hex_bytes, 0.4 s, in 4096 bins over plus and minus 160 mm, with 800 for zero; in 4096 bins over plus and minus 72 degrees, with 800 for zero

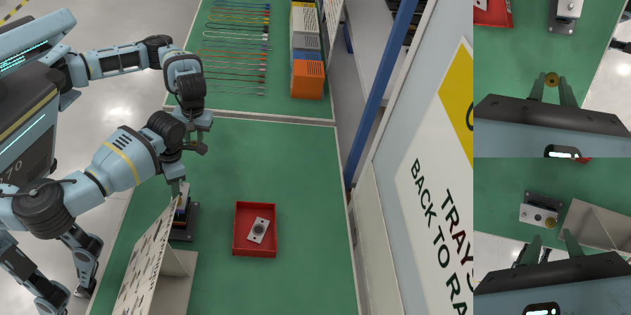R -143 824 702, 0 100 0, 40 0 -92, 44. L -99 834 893, 0 100 0, -98 0 21, 27. Base. Camera 1041, 3 71 71, 100 -4 0

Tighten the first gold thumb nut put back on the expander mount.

48E8E46797FD8048007DAC1982D7FE7FE7FB8D1D0F800800800
